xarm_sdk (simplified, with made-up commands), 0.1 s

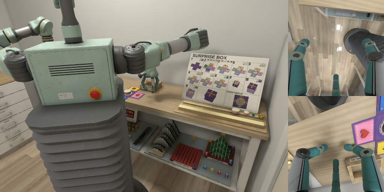R 360 -322 887, 0 0 -100, 99 12 0, 49, tips 0 -33 147, 28 16 147, -28 16 146. L 439 266 1056, 0 0 -100, 0 -100 0, 142, tips 0 82 147, 71 -41 147, -71 -41 147. Base. Camera -653 -199 1342, 89 -6 -44, -9 -99 -4
right.set_servo_cartesian([360.0, -321.7, 887.0, 179.7, -0.1, 96.7])
right.set_gripper_position(296)
right.move_thumb(0.0, -33.1, 146.5)
right.move_index(28.3, 16.1, 146.6)
right.move_middle(-28.2, 16.0, 146.3)
left.set_servo_cartesian([438.6, 265.7, 1056.1, 179.9, 0.1, 0.0])
left.set_gripper_position(850)
left.move_thumb(0.0, 82.0, 146.6)
left.move_index(71.1, -41.0, 146.5)
left.move_middle(-71.1, -41.0, 146.5)
base.move(0.0, 0.0, 0.0)

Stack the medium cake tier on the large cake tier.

right.set_servo_cartesian([327.6, -373.0, 886.7, 179.9, 0.4, 96.2])
right.set_gripper_position(298)
right.move_thumb(0.0, -33.2, 146.6)
right.move_index(28.4, 16.0, 146.4)
right.move_middle(-28.6, 16.1, 146.4)
left.set_servo_cartesian([438.5, 265.4, 1056.2, 180.0, 0.1, 0.0])
base.move(-0.1, 0.0, 0.0)
